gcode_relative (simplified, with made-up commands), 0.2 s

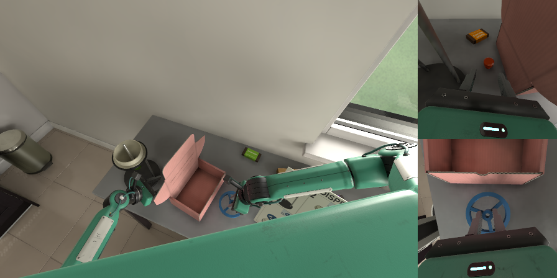R 365 -164 64, 18 28 -94, 85 -52 1, 25. L 513 110 54, 45 -71 -55, -85 -53 -1, 52. Base. Head -12 54. Camera 126 -16 868, 58 -12 -81, -21 -98 0

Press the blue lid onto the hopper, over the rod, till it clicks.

T1 G91 G1 X0.0 Y0.0 Z9.1 A0.0 B0.0 C0.0 S0.4
